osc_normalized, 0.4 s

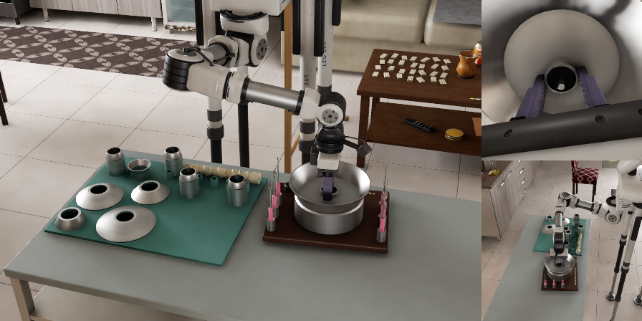R 577 320 95, 0 1 -100, 99 12 0, 43. Base. Camera 1915 576 1024, -80 -29 -53, -32 95 -4

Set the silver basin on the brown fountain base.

[-0.002, 0.001, 0.053, 0.000, 0.000, 0.000, -0.05, 0.000, 0.000, 0.000]
